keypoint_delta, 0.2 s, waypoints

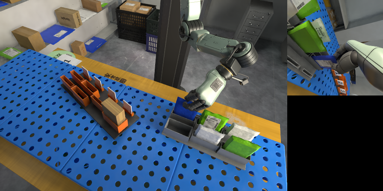R 195 540 420, -51 82 26, -44 1 -90, 3, tips 20 46 148, 31 68 150, 8 68 149, -13 48 76. Camera 774, 1 76 65, 100 -1 0

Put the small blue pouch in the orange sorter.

R500494500498500496502500504t503523490i498487495m499489495r500500498
